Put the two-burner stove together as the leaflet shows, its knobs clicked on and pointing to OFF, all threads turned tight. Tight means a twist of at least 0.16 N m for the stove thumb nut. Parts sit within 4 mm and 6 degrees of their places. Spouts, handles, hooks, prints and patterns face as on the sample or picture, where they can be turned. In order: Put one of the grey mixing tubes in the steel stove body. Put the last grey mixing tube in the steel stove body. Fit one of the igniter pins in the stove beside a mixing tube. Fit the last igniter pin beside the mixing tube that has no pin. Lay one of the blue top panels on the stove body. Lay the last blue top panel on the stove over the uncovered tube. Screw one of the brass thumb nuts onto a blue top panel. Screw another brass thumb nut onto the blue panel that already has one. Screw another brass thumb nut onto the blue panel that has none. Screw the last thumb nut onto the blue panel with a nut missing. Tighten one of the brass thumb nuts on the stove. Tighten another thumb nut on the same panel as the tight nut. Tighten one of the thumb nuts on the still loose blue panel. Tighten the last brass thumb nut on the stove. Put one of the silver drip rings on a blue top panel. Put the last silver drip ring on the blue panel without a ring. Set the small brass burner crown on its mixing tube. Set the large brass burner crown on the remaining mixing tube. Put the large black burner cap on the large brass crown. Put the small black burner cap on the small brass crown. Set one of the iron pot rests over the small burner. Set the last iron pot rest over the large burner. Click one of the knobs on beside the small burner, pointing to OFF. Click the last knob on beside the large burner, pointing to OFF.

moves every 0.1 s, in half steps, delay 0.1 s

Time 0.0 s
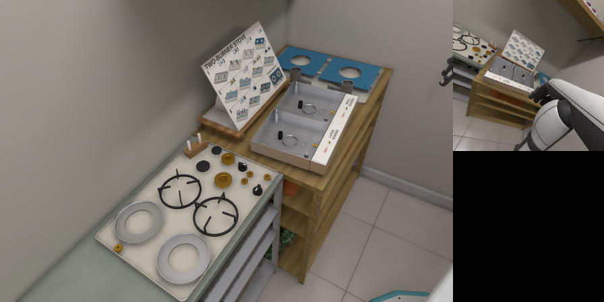C544 R664645448500600500436501577137t521485675i530648677m506649678r482650673l460647646e654578329

hold
B502498500
B507494499
B513488498
B520482498
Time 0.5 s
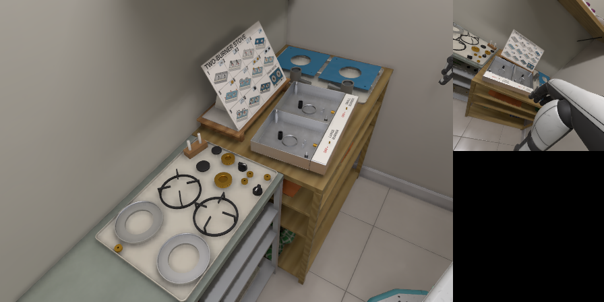C544 R664644450500600500436500577137t521484675i530648677m506649678r482650673l460647646e654578330

B526476497
B531471496
B536467496
B541463495
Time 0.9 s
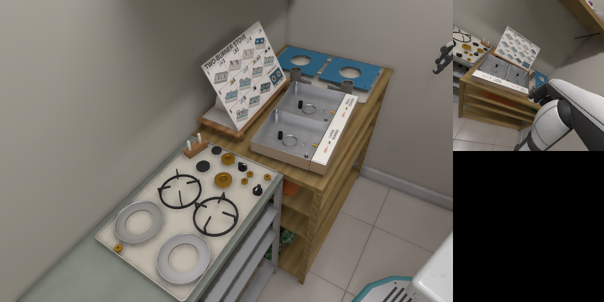C544 R666645467500600500437500577137t521484675i530648677m506649678r482650673l460647646e655578345

B544459494
B547456494
B549455494
B550454494
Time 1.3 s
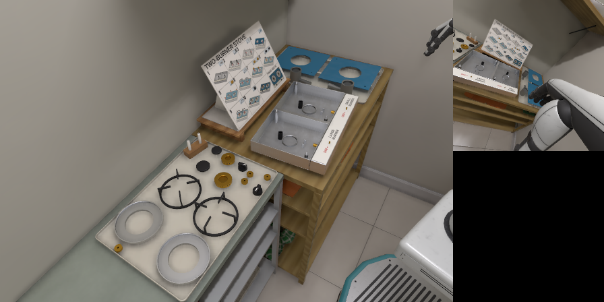C544 R670645494500600500438500579137t521484675i530648677m506649678r482650673l460647646e656578371

B551453494
B550454494
R500500498 B548455494
B546457494
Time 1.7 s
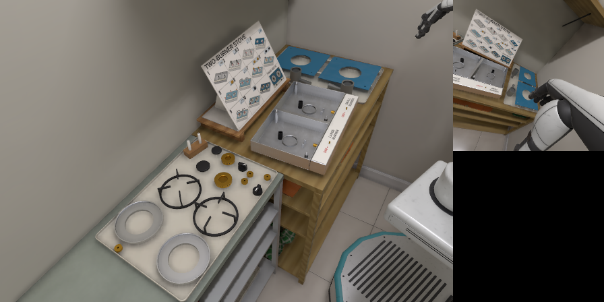C544 R674645521500600500439501580137t521484675i530648677m506649678r482650673l460647646e659578402

B544460495
B540464495
B535468496
R500498498 B530473496
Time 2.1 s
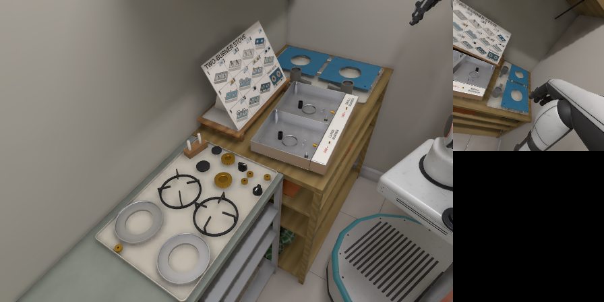C544 R679645550500600499441501581137t521484675i530648677m506649678r482650673l460647646e661578428

B524478497
B518483498
B511489499
B505495499
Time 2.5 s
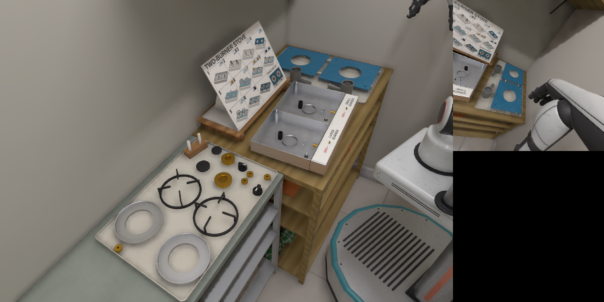C544 R682645563500600499441501581137t521484675i530648677m506649678r482650673l460647646e663578443

hold
hold
hold
hold
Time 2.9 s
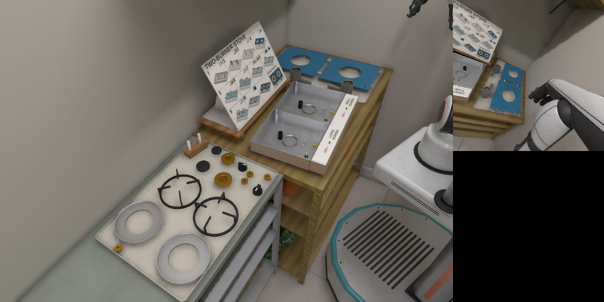C544 R682645563500600500442501581137t521484675i530648677m506649678r482650673l460647646e663578445

hold
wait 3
Ri501500500r500489502l500498501
Ri502500500m502500500r500447494l502472509
Ri503500500m503500500r502413457l508428497
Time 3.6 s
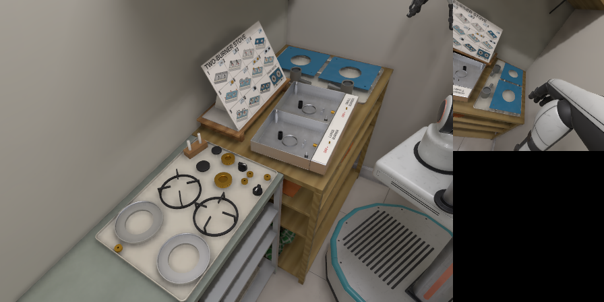C544 R682645563500600500442501581137t521485675i530648677m506649678r482647673l460646646e663578445

Rr504428428l510414458
Rr502468433l506445433
Rr501495467l502483450
Rr501500491l500503480
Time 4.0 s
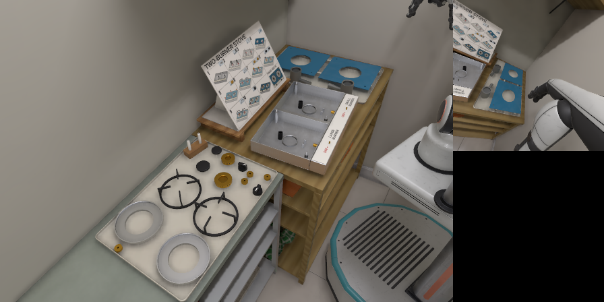C544 R682645563500600500442501581137t521484675i533648677m509649678r485557605l470553608e663578445

Rr501500497l500502494
R494504500500496500500t500505501i501492501m500494500r500501498l501501495
R484514501500488500500t500511501i501486501m500489500l501500497
R468528502500476500500t500512501i500487500m500488500
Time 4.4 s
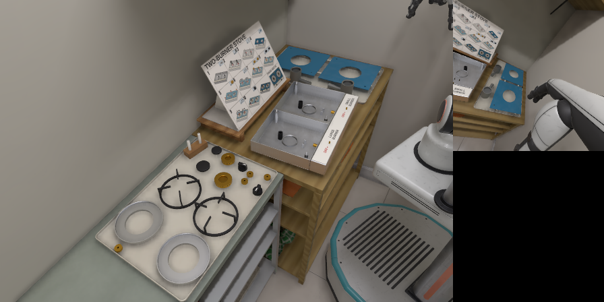C544 R681645563500600500440500580135t521488676i534642678m508645678r486557594l470556585e663578445

R454542505500464500500t500513500i500489500m500488500
R442552508500454500500t500512500i500488500m500488500
R432562507500448500500t500512500i500488500m500488500
R430564507500446502500t500513500i500488500m501488500
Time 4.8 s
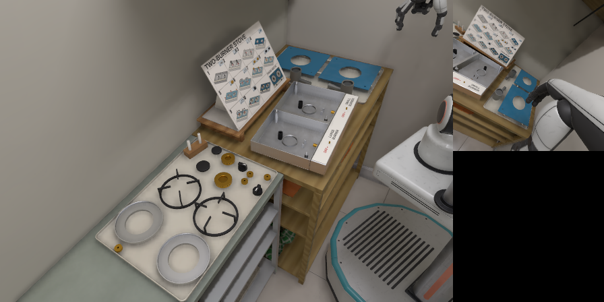C544 R670655565501600500419501559101t522505677i534625678m508629678r486557594l470556585e666578451

R428564507500444502500t500512500i500488500m501488500
R430564509500444502500t500511500i500495500m500488500
R430566507500446502500t500503500i500495500m500495500
R428566507500446502500t500503500m500495500
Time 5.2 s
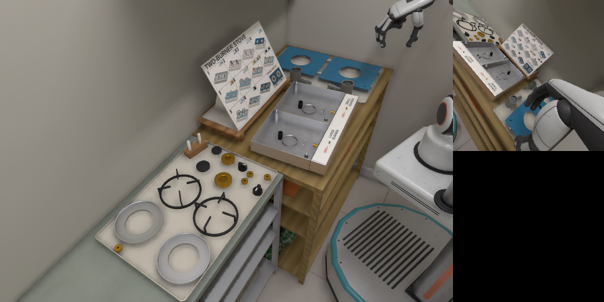C544 R657668566502600500403501525075t522518677i534613678m509615678r486557594l470556585e668579464

R428564507500444502500t500503500
R430564507500444502500t500502500i500498500m500498500
R430564507500446502500t500512499i500493499m500494499r500500497l500500497
R430564507500448502500t500502500i500499500m500499500r500500499l500500499
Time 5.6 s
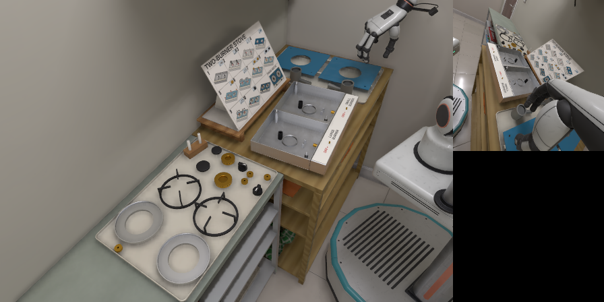C544 R639685568501600500403501476068t522522677i534610678m509611678r486557594l470556585e666584481

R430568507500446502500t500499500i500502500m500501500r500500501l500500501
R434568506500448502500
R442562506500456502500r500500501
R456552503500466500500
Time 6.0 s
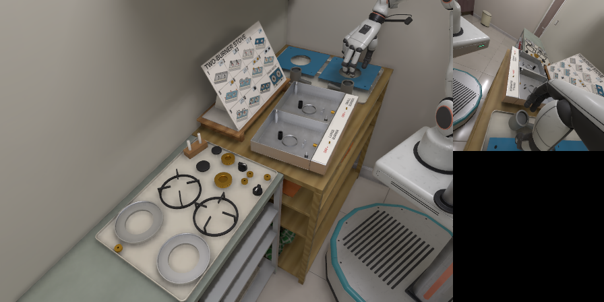C544 R624700570500600500420500440066t521523676i534610678m509610678r486557594l469556585e659593498

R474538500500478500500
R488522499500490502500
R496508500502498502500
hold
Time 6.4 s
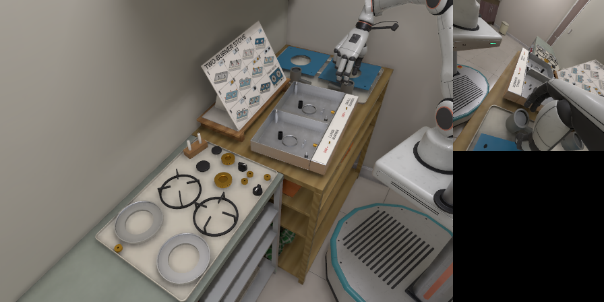C544 R618707570501600500430500429066t521523676i534610678m509610678r486557594l469556585e654599505

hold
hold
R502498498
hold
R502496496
